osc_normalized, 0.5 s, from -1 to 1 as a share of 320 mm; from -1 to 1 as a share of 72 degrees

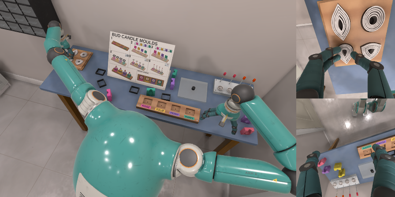R 332 -280 211, 0 0 -100, 0 100 0, 126, tips 0 -75 146, 12 74 147, -12 74 147. L 363 778 49, 0 -1 -100, 13 -99 1, 24, tips 0 21 146, 12 -19 147, -12 -20 147. Base. Camera -142 -178 929, 48 28 -83, 53 -84 3

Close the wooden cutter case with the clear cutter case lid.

[0.000, 0.000, 0.000, 0.000, 0.000, 0.000, -1.00, 0.000, 0.000, 0.000, 0.000, 0.000, 0.000, 0.000, 0.000, 0.000, 0.000, 0.000, 0.016, 0.000, 0.000, 0.000, 0.57, 0.000, 0.000, 0.000, 0.000, 0.000, 0.000, 0.000, 0.000, 0.000, 0.000, 0.000, 0.000]
